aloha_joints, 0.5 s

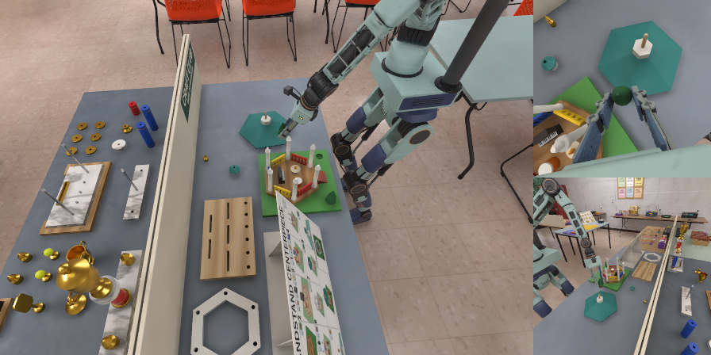R joints -56 44 -34 122 -3 7 60, 491 109 858, 37 -24 -90, -43 -90 6, 38. Torso joints 390. Base. Camera 649 888 1659, -6 -57 -82, -99 13 -2
[-0.975, 0.773, -0.601, 2.136, -0.060, 0.122, 1.047, 0.28, 0.390, 0.000, 0.000, 0.000]

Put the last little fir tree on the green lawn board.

[-1.387, 0.883, -0.683, 2.106, 0.167, 0.431, 1.476, 0.24, 0.391, 0.000, 0.000, 0.000]
